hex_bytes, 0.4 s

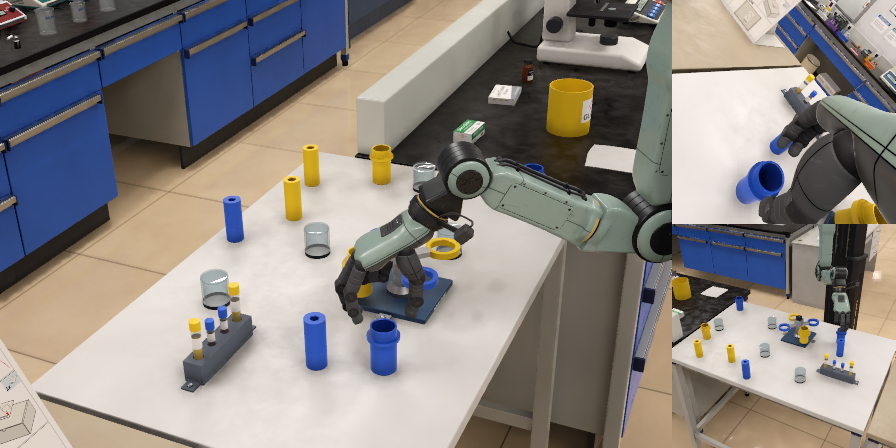R 50 808 1255, 0 100 0, -100 0 -2, 66, tips 19 13 148, 31 98 150, 9 98 150, -13 48 80. Base. Camera 1755, -1 46 89, 100 3 0

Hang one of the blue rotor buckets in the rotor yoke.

8067FA8B680080080087B7FB85C8028007A28008067A5800800800800800800800
